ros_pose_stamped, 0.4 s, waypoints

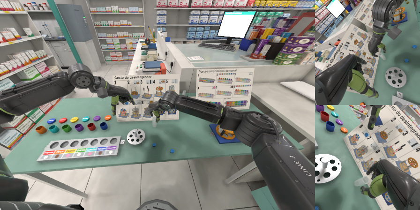R 525 117 80, 0 0 -100, 70 71 0, 26, tips 15 19 124, 15 75 125, 6 43 74, -10 40 66, -21 39 59. L 453 251 202, 0 0 -100, -82 58 0, 65, tips 15 7 124, 15 -101 125, 6 -43 74, -10 -40 66, -21 -39 59. Base. Camera 107 18 552, 74 14 -65, 19 -98 0
right_pose: {position: {x: 0.5251, y: 0.1165, z: 0.0804}, orientation: {x: 0.380, y: 0.925, z: -0.002, w: 0.002}}
right_gripper: {position: 0.0255}
right_thumb: {thumb_x: 0.0151, thumb_y: 0.0187, thumb_z: 0.1244}
right_index: {index_x: 0.0152, index_y: 0.0752, index_z: 0.1252}
right_middle: {middle_x: 0.0062, middle_y: 0.0433, middle_z: 0.0741}
right_ring: {ring_x: -0.0099, ring_y: 0.0403, ring_z: 0.0663}
right_little: {little_x: -0.0212, little_y: 0.0394, little_z: 0.0594}
left_pose: {position: {x: 0.4532, y: 0.2510, z: 0.2024}, orientation: {x: 0.459, y: -0.888, z: 0.001, w: 0.002}}
left_gripper: {position: 0.0646}
left_thumb: {thumb_x: 0.0150, thumb_y: 0.0074, thumb_z: 0.1242}
left_index: {index_x: 0.0150, index_y: -0.1014, index_z: 0.1251}
left_middle: {middle_x: 0.0064, middle_y: -0.0431, middle_z: 0.0745}
left_ring: {ring_x: -0.0098, ring_y: -0.0402, ring_z: 0.0659}
left_little: {little_x: -0.0213, little_y: -0.0388, little_z: 0.0594}
base: {forward: 0.0000, left: 0.0000, turn_left: 0.000}

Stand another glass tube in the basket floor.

right_pose: {position: {x: 0.5250, y: 0.1165, z: 0.0801}, orientation: {x: 0.380, y: 0.925, z: -0.002, w: 0.002}}
right_gripper: {position: 0.0087}
right_thumb: {thumb_x: 0.0151, thumb_y: 0.0308, thumb_z: 0.1244}
right_index: {index_x: 0.0152, index_y: 0.0638, index_z: 0.1252}
right_middle: {middle_x: 0.0061, middle_y: 0.0433, middle_z: 0.0742}
right_little: {little_x: -0.0210, little_y: 0.0395, little_z: 0.0594}
left_pose: {position: {x: 0.4533, y: 0.2511, z: 0.2023}, orientation: {x: 0.459, y: -0.888, z: 0.000, w: 0.002}}
left_gripper: {position: 0.0639}
left_thumb: {thumb_x: 0.0150, thumb_y: 0.0072, thumb_z: 0.1243}
left_index: {index_x: 0.0150, index_y: -0.1022, index_z: 0.1245}
left_middle: {middle_x: 0.0064, middle_y: -0.0431, middle_z: 0.0746}
left_ring: {ring_x: -0.0098, ring_y: -0.0402, ring_z: 0.0660}
left_little: {little_x: -0.0206, little_y: -0.0389, little_z: 0.0595}
base: {forward: 0.0001, left: 0.0001, turn_left: 0.000}
